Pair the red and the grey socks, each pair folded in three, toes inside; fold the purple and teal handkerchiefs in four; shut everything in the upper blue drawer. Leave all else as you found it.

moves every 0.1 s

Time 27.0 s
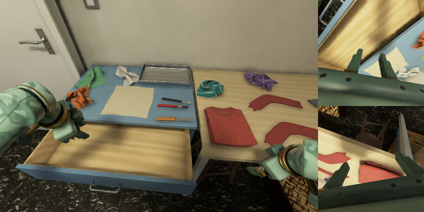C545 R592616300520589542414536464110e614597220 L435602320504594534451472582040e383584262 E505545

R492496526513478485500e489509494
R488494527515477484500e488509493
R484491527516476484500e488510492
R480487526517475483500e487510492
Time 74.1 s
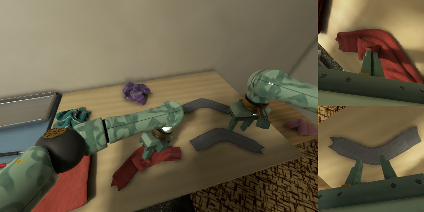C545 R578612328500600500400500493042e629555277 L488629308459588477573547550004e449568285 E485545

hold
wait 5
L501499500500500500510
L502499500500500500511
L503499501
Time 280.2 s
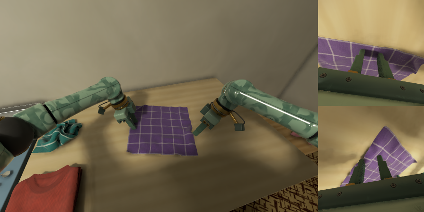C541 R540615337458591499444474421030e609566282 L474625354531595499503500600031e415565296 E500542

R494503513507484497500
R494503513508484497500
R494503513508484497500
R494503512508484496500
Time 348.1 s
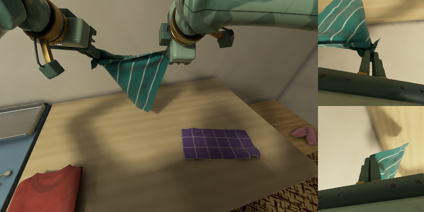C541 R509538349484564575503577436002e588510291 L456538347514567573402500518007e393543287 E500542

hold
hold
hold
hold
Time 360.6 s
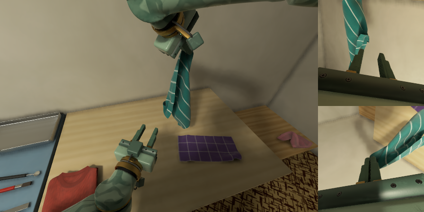C541 R526539356553564556448577462002e562497292 L495592324532502595405499532035e412612246 E500542

R510499496500518500500 L516503504502494499500e528510499
R510499496500517500500 L516503504502494499500
R510499496500516500500 L516503504503494499500
R510499496500516500500 L516503504503494500500
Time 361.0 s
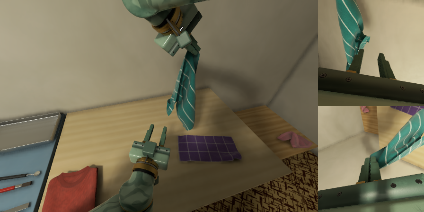C541 R531539354566564540440577477002e554495290 L502594327522498597403499522035e425616246 E500542

R509499496500515500500 L516503504503494500500
R508499496500514500500 L516503504503494499500
R508499497500514499500 L516502504502495499500
R508499497500513499500 L516502504502495500500
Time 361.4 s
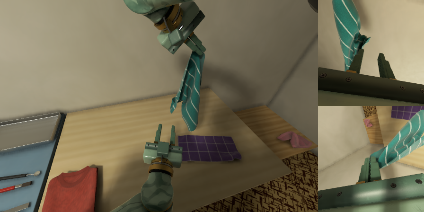C541 R534538353573563525437577490002e547496290 L509595329514494599401499514035e436618245 E500542

R507500497500511500500 L515503504503494500497e524499504
R506500497500510500500 L516503504503494499500
R506499498500509500500e495507504 L516503504503494499500
R505499498500508500500e499509506 L515504504502494499500
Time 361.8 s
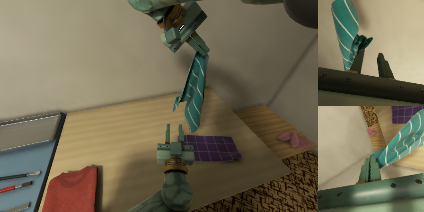C541 R537538352576564513436577500002e543498290 L516597331504489599400500504032e448617246 E500542

R505499499501507500500e501508505 L515503504502495500500
L509501502502497500500
hold
hold
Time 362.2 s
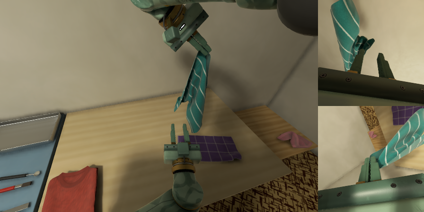C541 R538538352577563510436577503002e544500292 L519598331500487599400500500032e454616247 E500542

R500499499500500500500
hold
hold
L500500500
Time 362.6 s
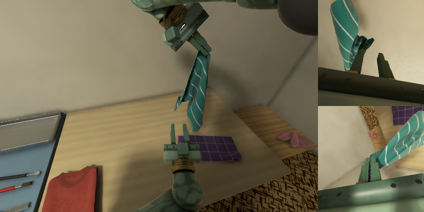C541 R538538352577563510436577503002e544500292 L519598331500487599400500500032e454616247 E500542

hold
hold
R500500500
hold
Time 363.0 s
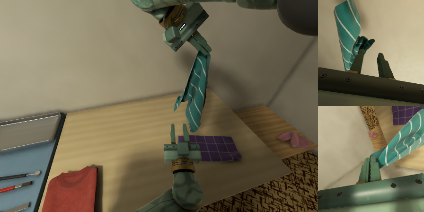C541 R538538352577563510436577503002e544500292 L519598332500487599400500500032e454616247 E500542

hold
hold
hold
hold
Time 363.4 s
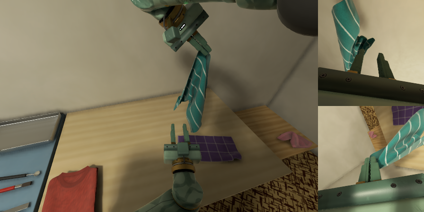C541 R538538352577563510436577503002e544500292 L519598332500487599400500500032e454616247 E500542

hold
hold
hold
hold
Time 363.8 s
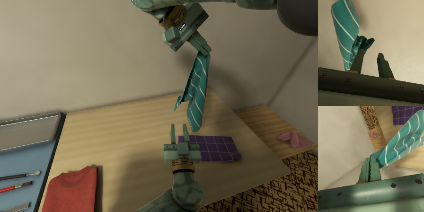C541 R538538352577563510436577503002e544500292 L519598332500487599400500500032e454616247 E500542

hold
hold
hold
hold
hold
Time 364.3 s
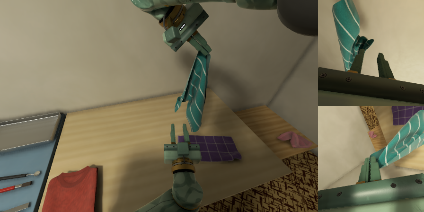C541 R538538352577563510436577503002e544500292 L519598332500487599400500500032e454616247 E500542

L500498507500499505500
L501497514500498510500
L501497517500499511500
L501497517500499511500
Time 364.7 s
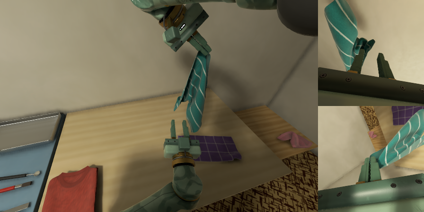C541 R538538352577563510436577503002e543500292 L519597337500487599401489498032e455615251 E500542

L500498516499499511500
L500497516500499511497
L500498516500499507500
L501498516
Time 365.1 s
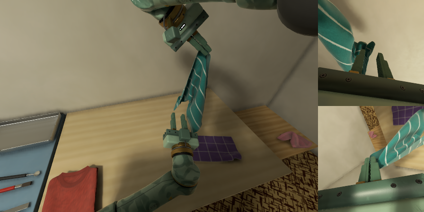C541 R538538352577563510436577503002e544500292 L519596344500487599403474497029e456613257 E500542

L501498516
L500497515500500500497e501494513
L500497515
L500499515
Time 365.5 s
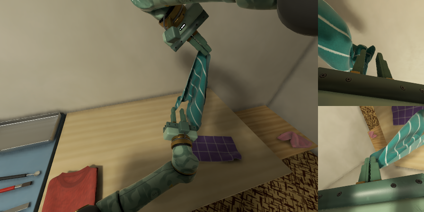C541 R538538352577563510436577503002e544500292 L520595351500487599403474496026e457610262 E500542

L500499509
hold
L500499499
L500499499500500500492
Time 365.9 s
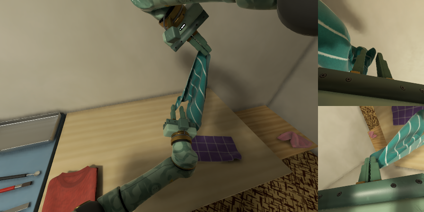C541 R538538352577563510436577503002e544500292 L520595354500487599403474496026e457609263 E500542

hold
hold
hold
L500500499500501500492
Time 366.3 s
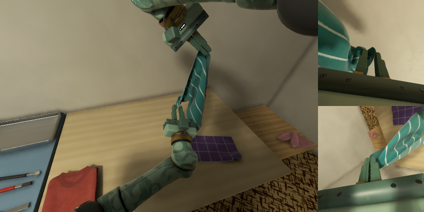C541 R538538352577563510436577503002e544500292 L520595354500488599403474496009e458609263 E500542

hold
hold
L500499500
L500499500500500500491
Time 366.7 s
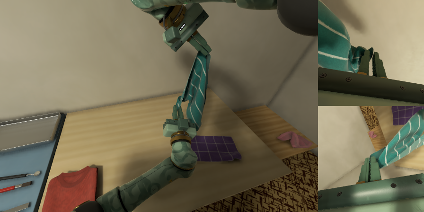C541 R538538352577563510436577503002e544500292 L519595354500488599403474497002e457610263 E500542

hold
hold
hold
hold
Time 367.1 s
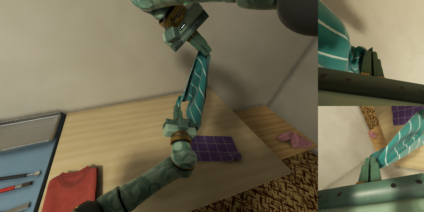C541 R538538352577563510436577503002e544500292 L519595354500488599403474497002e457610263 E500542

hold
hold
R498502498499497500500 L495499499498501502500
R496504497499494501500 L490498498496502504500
R495504497499492501500 L487498497496503506500
